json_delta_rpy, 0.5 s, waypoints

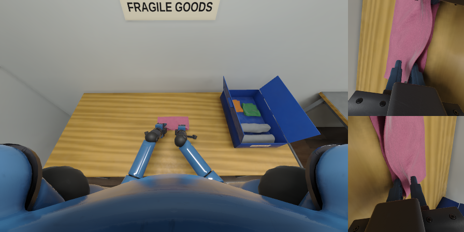R 496 -64 29, 72 -11 -69, 69 1 72, 20. L 508 71 29, 69 -27 -67, -70 -1 -72, 20. Base. Head 0 58. Camera 100 0 830, 53 0 -85, 0 -100 0

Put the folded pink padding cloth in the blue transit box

{"right": {"position": {"x": -44.2, "y": -0.1, "z": 6.0}}, "left": {"position": {"x": -44.8, "y": -0.3, "z": 4.8}}}
